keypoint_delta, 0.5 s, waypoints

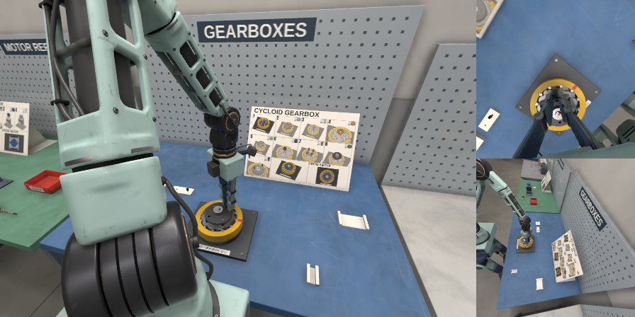R -45 484 499, 0 100 0, 62 0 -79, 14. Base. Camera 584, -2 54 84, 100 3 0

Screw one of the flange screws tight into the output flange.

R499500502505499485496499516 B500500500
